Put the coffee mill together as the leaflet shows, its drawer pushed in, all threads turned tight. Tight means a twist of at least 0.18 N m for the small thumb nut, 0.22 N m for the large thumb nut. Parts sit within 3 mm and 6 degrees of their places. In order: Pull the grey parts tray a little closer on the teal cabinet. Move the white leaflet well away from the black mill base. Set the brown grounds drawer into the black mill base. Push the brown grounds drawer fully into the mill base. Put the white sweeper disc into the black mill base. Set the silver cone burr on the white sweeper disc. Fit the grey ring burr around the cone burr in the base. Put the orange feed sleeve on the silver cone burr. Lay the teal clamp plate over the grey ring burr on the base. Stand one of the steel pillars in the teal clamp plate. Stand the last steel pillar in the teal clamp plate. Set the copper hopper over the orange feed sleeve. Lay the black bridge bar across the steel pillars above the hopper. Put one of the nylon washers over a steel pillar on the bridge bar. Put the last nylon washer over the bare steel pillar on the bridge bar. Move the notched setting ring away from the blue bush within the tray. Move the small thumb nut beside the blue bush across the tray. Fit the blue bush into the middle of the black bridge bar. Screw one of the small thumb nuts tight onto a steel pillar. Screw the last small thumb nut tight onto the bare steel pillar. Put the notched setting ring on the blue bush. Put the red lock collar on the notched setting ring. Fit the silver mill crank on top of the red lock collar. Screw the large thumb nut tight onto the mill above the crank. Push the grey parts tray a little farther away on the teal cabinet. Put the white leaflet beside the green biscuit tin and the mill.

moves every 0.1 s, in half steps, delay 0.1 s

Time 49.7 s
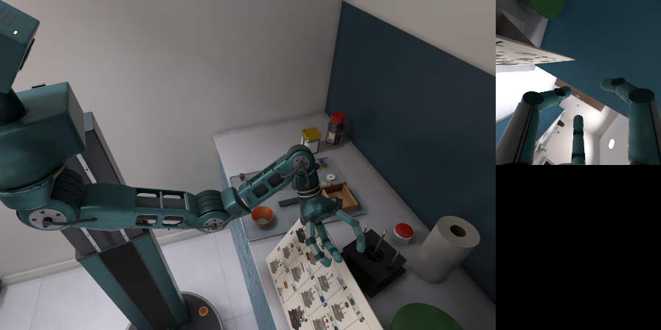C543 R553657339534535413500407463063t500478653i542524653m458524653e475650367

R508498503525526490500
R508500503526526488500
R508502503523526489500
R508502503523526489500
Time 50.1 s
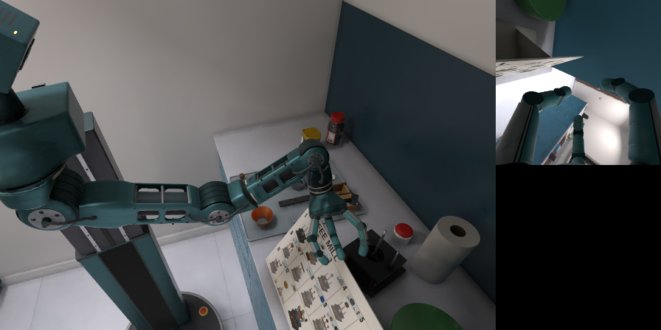C543 R554658339520549415483416448063t500478653i542524653m458524653e480640365

R508502503525526490500
R508504503525526490500
R508504503525526490500
R506506502525526490500
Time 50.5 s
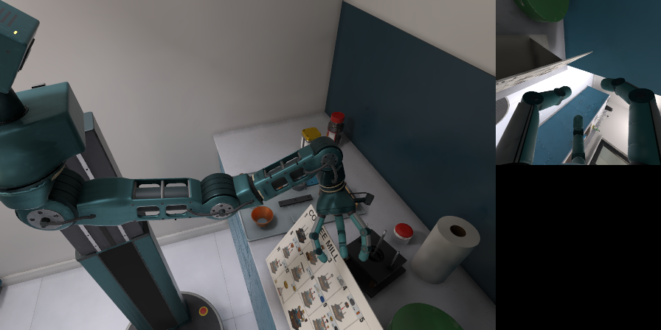C543 R555659340507562422466428440063t500478653i542524653m458524653e483631363

R506506500523526489500
R508508503523526489500
R508508503525526490500
R508508503525526490500
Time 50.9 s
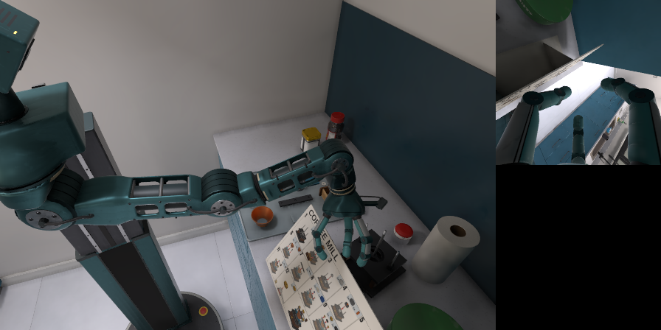C543 R557661341497575434448443437063t500478653i542524653m458524653e485624359

R506510502524526492500
R506510500524526492500
R506512500525526490500
R508512503523526489500
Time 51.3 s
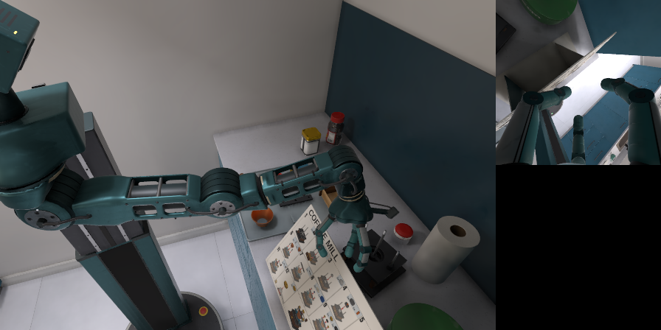C543 R558663342491586450432458440063t500478653i542524653m458524653e486619355

R508514503522526491500
R506514502524526492500
R506514500524526492500
R506518500524528492500
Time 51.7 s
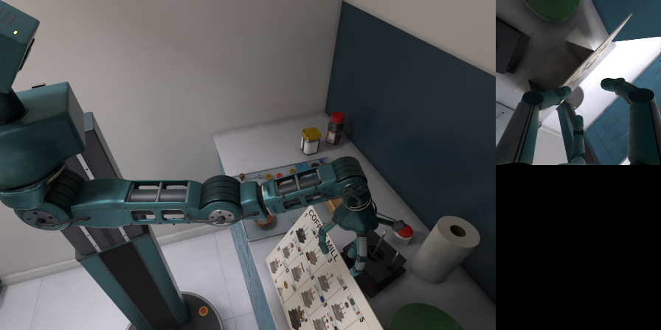C543 R559667343489594468418473449063t500478653i542524653m458524653e487620350

R506518502524528492500
R506520502525526490500
R504522501522526491500
R503522499517522493500
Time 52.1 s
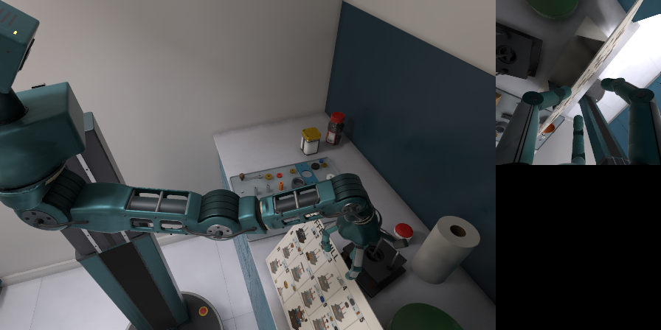C543 R561671344491599489408487464063t500478653i542524653m458524653e486626346

R504518501515516495500
R502512501
R500506500503502499500
hold
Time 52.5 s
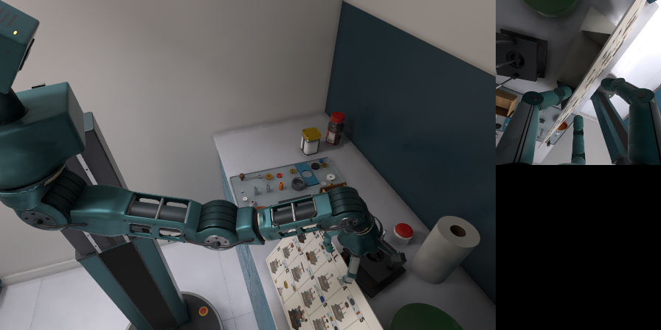C543 R561674345493600498404493472063t500478653i542524653m458524653e484632343

hold
hold
R498520499500502500500
R498540499
R496546499
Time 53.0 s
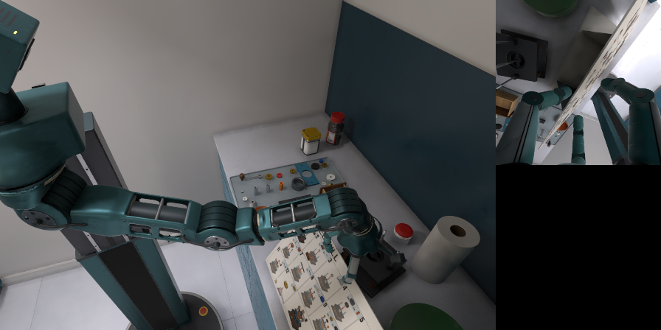C543 R561676345494600498404493473063t500478653i542524653m458524653e484633343

R496540499
R498524499
hold
hold
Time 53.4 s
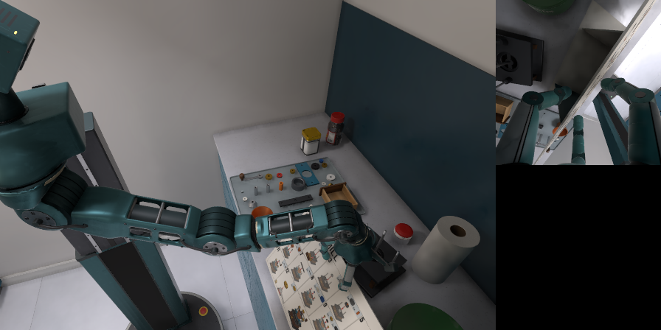C543 R561684344493600498404493473063t500478653i542524653m458524653e483638343

hold
Rt500513498i490494500m509495501
Ri491495501m508495501
Rt500513497i491495501m508495501
Rt500513495i491495500m509495500
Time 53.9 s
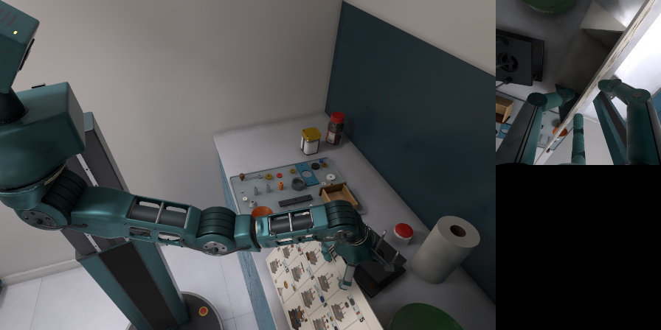C543 R561684345493600498404493473048t500487652i536521653m463521653e483638343

Rt500510496i491495500m509495500
Rt500508497i490494499m509495499
Rt500510496i490494498m509495499
Rt500513495i490494498m510494499
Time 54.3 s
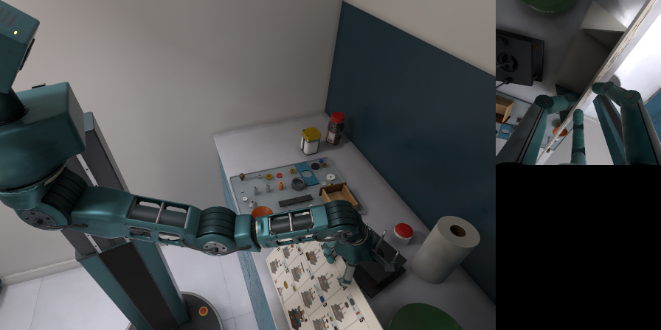C543 R561684345493600498404493473031t500496650i529517654m470517654e483638343

Rt500514494i492495498m508495499
R500502500t500516491i493495498m506495498
Rt500518488i494496498m506496498
Ri495496498m505496498
